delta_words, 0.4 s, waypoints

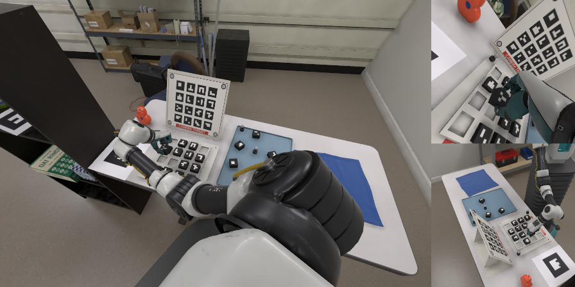R -239 640 479, 18 98 -13, 24 8 97, 22, tips 14 22 124, 14 71 125, 7 45 62, -10 43 56, -22 42 51. Base. Head -50 51. Camera 732, 0 78 62, 100 -1 0

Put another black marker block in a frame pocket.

R left 27 down 38 near 11 tipaway 4 cw 4 tipright 1 close 15t501518496i503481495m500499501r500500500l500500500 B500500500
